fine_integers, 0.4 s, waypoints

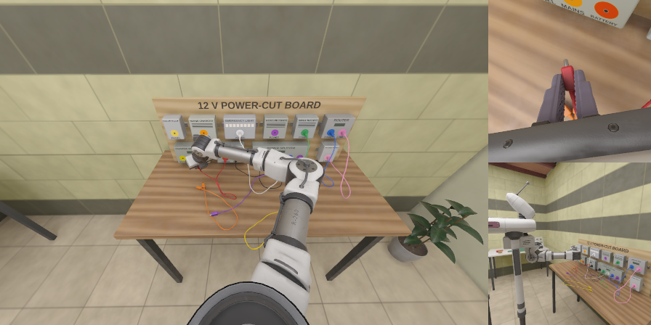R 833 262 915, 43 36 -83, 64 -77 0, 13. Base. Camera 254 5 1440, 76 4 -65, 6 -100 0
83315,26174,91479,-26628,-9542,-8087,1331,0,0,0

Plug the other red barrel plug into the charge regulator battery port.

86410,26827,88899,-28952,-3470,-9216,31,19,4,1
